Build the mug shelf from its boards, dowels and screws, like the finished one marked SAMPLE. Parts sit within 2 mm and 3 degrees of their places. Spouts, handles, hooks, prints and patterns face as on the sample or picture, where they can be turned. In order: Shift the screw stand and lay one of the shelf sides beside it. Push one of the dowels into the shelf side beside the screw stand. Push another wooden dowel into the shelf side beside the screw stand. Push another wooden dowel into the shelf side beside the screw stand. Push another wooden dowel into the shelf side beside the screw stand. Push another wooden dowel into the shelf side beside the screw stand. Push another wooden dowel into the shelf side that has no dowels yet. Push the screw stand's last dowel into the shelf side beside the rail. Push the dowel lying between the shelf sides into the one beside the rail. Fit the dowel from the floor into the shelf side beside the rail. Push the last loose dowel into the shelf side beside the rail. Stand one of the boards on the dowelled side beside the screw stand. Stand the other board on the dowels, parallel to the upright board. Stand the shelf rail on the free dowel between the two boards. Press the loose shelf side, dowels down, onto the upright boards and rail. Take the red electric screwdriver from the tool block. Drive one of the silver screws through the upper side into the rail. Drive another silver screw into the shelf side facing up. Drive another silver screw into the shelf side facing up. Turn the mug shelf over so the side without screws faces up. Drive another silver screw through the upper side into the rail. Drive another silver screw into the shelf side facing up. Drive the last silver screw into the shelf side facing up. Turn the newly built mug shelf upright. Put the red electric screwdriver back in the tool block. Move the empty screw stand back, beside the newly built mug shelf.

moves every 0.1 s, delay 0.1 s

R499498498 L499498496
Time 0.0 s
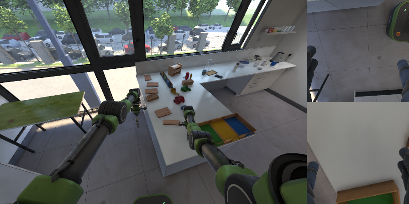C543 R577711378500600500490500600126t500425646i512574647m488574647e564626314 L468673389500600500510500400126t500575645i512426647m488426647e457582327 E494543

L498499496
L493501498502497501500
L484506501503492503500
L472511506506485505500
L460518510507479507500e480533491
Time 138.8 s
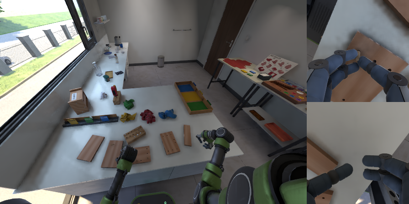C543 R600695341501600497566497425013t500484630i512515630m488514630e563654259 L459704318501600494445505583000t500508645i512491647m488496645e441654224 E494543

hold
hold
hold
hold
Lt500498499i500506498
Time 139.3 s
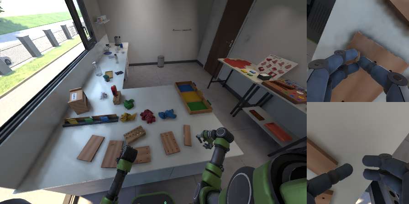C543 R600695341501600497566497425013t500484630i512515630m488514630e563654259 L458705318501600494444505583000t500508645i512491647m488496645e441654224 E494543

Lt500499500i500502499
Lt500501500i500499500m500499500
Lt500502500i500498500m500497500
Lt500503500i500496500m500496500
Lt500504500i500495500m500495500
Lt500506500i500496500m500494501
Lt500504500i500498500m500494501
Lm500495501
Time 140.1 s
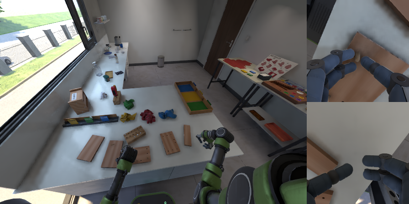C543 R600695341501600497566497425013t500484630i512515630m488514630e563654259 L458705317501600494444505583009t500514645i512486647m488490645e441654224 E494543

hold
Lm500498501
hold
L500498499
L500493499
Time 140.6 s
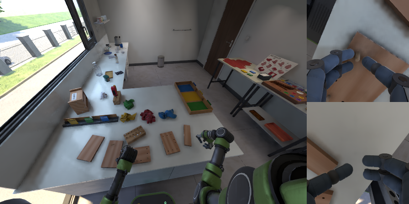C543 R600695341501600497566497425013t500484630i512515630m488514630e563654259 L458705317501600494444505583013t500515645i512485647m488486647e441654224 E494543

L500488498501500500500
L502487493505500502500
L503489487510500505500
L505494484513500506500
L505497484513500506500
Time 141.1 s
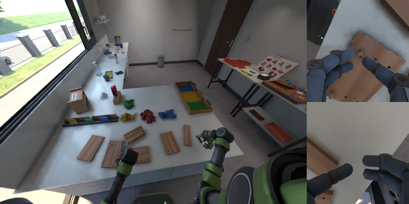C543 R600695341501600497566497425013t500484630i512515630m488514630e563654259 L459701315498600501444498583013t500515645i512485647m488486647e440654221 E494543

L503502489510500504500
L501506494
L500511498
L500514499
L500516499
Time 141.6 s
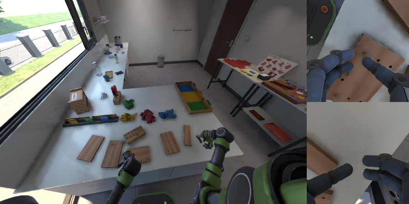C543 R600695342501600497566497425013t500484630i512515630m488514630e563654260 L460703313493599511445487582012t500515645i512485647m488486647e434652215 E494543

L500517499
L500514498t500501501
Lt500502502
L500513498t500503502
Lt500503503
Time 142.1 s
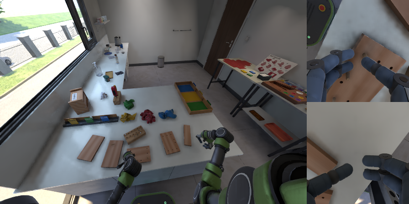C543 R600695342501600497566497425013t500484630i512515630m488514630e563654261 L460705314492599514445484582011t500514644i512485647m488486647e434652216 E494543

hold
hold
L500505498t500504504
L500495498
L500480501t500504504
L499467507
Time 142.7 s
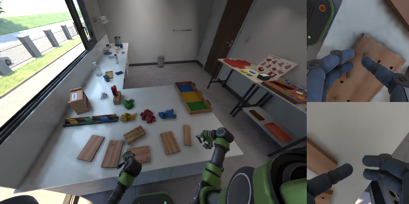C543 R600695342501600497566497425013t500484630i512515630m488514630e563654260 L460704313492599513445485582012t500515646i512485647m488486647e433652216 E494543

L500465524498500499500t500500499
L502474542498500498500t500498498
L503486558497500498500
L503494567497500498500
L503498570498500498500t500499499
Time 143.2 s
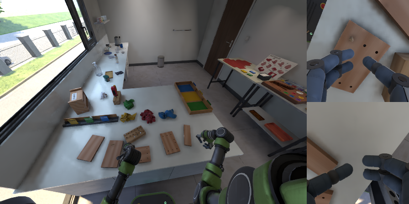C543 R600695342501600497566497425013t500484630i512515630m488514630e563654260 L461694324495599510444489582014t500516646i512485647m488486647e441654226 E494543

L503499570498500497500
L503499569
L503498568499501497500
L503498567499501498500
L502499562499500498500
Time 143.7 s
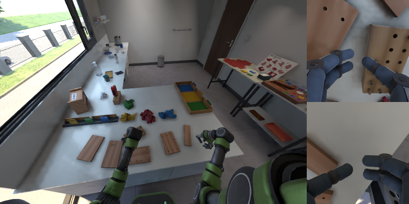C543 R600695341501600497566497425013t500484630i512515630m488514630e563654259 L463693353498600506444494583013t500515645i512485647m488486647e450654253 E494543

L502502550499500498500
L501504535
L501504518500500499500
hold
L499500500
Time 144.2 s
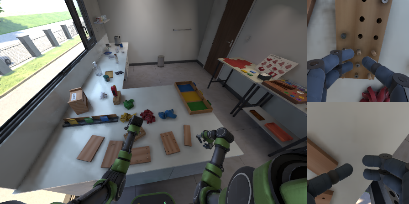C543 R600695341501600497566497425013t500484630i512515630m488514630e563654259 L464694373500600504445497583013t500515645i512485647m488486647e454648272 E494543

hold
hold
hold
hold
hold
L500506499
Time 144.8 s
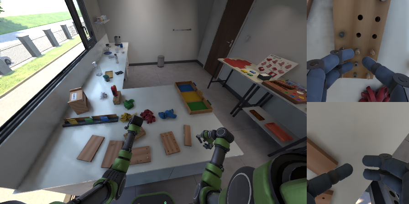C543 R600695341501600497566497425013t500484630i512515630m488514630e563654259 L464694373500600504444497583013t500515645i512485647m488486647e454648272 E494543

L500512500
L500517500
L500516500
L500511499500500500500
hold
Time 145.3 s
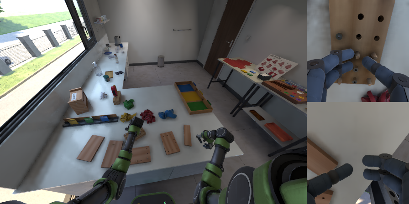C543 R600695341501600497566497425013t500484630i512515630m488514630e563654259 L464700374500600504444497583013t500515645i512485647m488486647e454648272 E494543

hold
hold
hold
hold
hold
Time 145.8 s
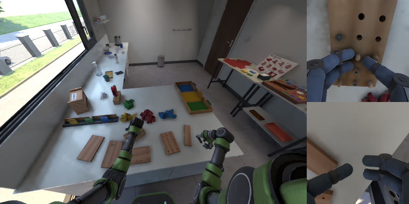C543 R600695341501600497566497425013t500484630i512515630m488514630e563654259 L464700374500600504444497583012t500515645i512486646m488486647e454648272 E494543

hold
hold
hold
hold
hold
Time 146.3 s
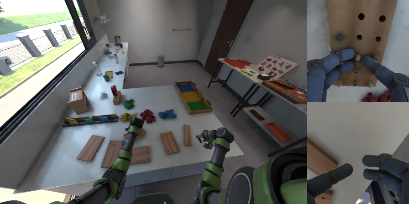C543 R600695341501600497566497425013t500484630i512515630m488514630e563654259 L464700373500600504444497583012t500515645i512486646m488486647e454648272 E494543

hold
hold
hold
hold
hold
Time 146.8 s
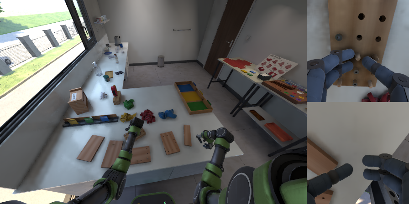C543 R600695341501600497566497425013t500484630i512515630m488514630e563654259 L464700373500600504444497583012t500515645i512486646m488486647e454648272 E494543

hold
hold
Lt500495500i500505500m500505500
hold
Lm500505500
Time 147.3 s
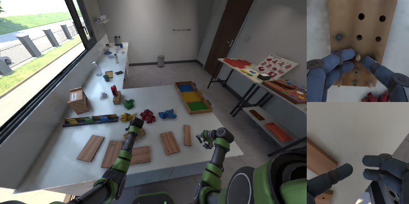C543 R600695341501600497566497425013t500484630i512515630m488514630e563654259 L464700373500600504444497583009t500513645i512487647m488487647e454648272 E494543

Lt500495500i500505500m500505500
Lt500495500i500505500m500505500
Lt500499500i500501500m500503500
Lt500498498i500503498m500502498
Lt500496497i500505497m500502498
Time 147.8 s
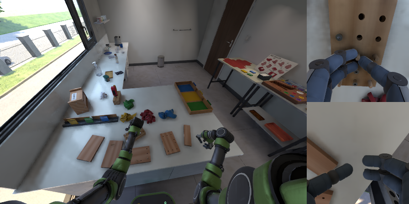C543 R600695341501600497566497425013t500484630i512515630m488514630e563654259 L464700374500600504444497583000t500509646i512491647m488494647e454648273 E494543

Li500504498
Lt500495498i500505498m500502499
Lt500496499
Li500506498m500501500
hold
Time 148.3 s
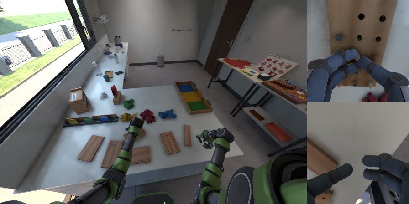C543 R600695341501600497566497425013t500484630i512515630m488514630e563654259 L464701373500600504444497583000t500508645i512491646m488496645e454648272 E494543

hold
hold
hold
hold
L499495499
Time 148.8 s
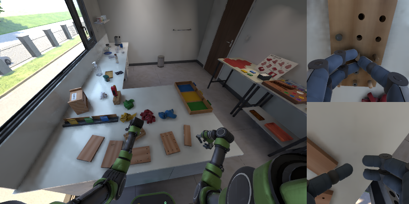C543 R600695341501600497566497425013t500484630i512515630m488514630e563654259 L464701373500600504444497583000t500508645i512491647m488496645e454648272 E494543

L499491499
L499488499
L499487499
L500487499
L500486499
